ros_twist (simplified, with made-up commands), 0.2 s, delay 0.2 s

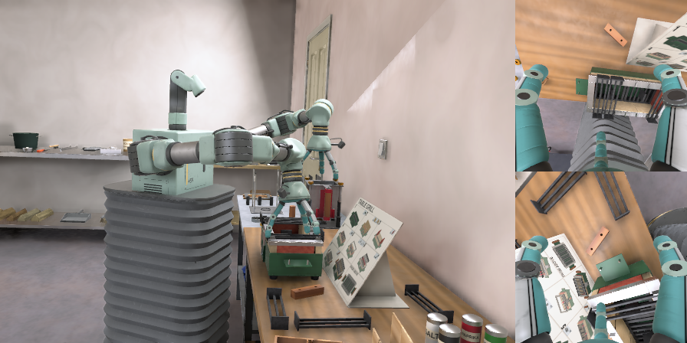R 502 -105 181, 19 -17 -97, -79 56 -25, 142, tips 0 -88 143, 76 43 144, -75 43 144. L 465 300 309, 0 0 -100, 88 -48 0, 142, tips 0 87 143, 76 -44 143, -76 -44 144. Base. Camera 829 -1363 517, -34 93 -12, 94 35 4

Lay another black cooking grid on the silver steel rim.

right_twist: {linear: {x: 0.043, y: -0.167, z: -0.085}, angular: {x: 0.06, y: 0.10, z: 1.08}}
right_gripper: {position: 0.142}
right_thumb: {thumb_x: 0.000, thumb_y: 0.000, thumb_z: 0.000}
right_index: {index_x: 0.000, index_y: 0.000, index_z: 0.000}
right_middle: {middle_x: 0.000, middle_y: 0.000, middle_z: 0.000}
left_twist: {linear: {x: 0.000, y: 0.000, z: 0.000}, angular: {x: 0.00, y: 0.00, z: 0.00}}
left_gripper: {position: 0.142}
left_thumb: {thumb_x: 0.000, thumb_y: 0.000, thumb_z: 0.000}
left_index: {index_x: 0.000, index_y: 0.000, index_z: 0.000}
left_middle: {middle_x: 0.000, middle_y: 0.000, middle_z: 0.000}
cmd_vel: {linear: {x: 0.000, y: 0.000}, angular: {z: 0.00}}
